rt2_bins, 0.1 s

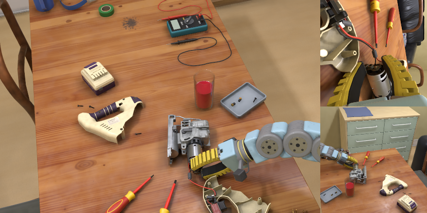R 749 -377 37, 83 -17 -53, 52 -11 84, 38. Camera 930 251 1084, -9 -64 -76, -97 23 -7

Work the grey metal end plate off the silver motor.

0 127 129 131 129 133 128 153
